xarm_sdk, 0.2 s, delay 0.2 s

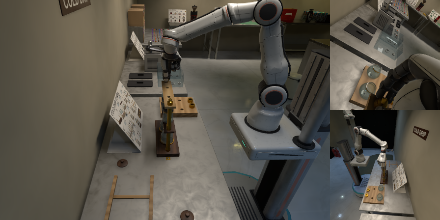R 532 -314 352, 1 0 -100, -14 -99 0, 15, tips 21 50 175, 34 85 177, 8 87 177, -14 61 80, -31 60 72. Base. Camera 622 829 840, -7 -85 -53, -100 6 3
arm.set_servo_cartesian([532.1, -314.2, 351.8, -179.8, -0.7, -8.3])
arm.set_gripper_position(93)
arm.move_thumb(20.9, 50.0, 175.4)
arm.move_index(34.1, 85.4, 177.3)
arm.move_middle(8.4, 86.9, 177.1)
arm.move_ring(-14.0, 61.1, 79.6)
arm.move_little(-31.1, 59.7, 72.1)
base.move(0.0, 0.0, 0.0)

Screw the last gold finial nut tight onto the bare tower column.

arm.set_servo_cartesian([533.7, -316.0, 350.9, -180.1, 0.1, -53.8])
arm.set_gripper_position(3)
arm.move_thumb(25.3, 81.0, 162.6)
arm.move_index(30.1, 68.4, 171.3)
arm.move_middle(7.8, 73.2, 170.9)
arm.move_ring(-14.2, 61.5, 79.3)
arm.move_little(-30.3, 59.0, 73.0)
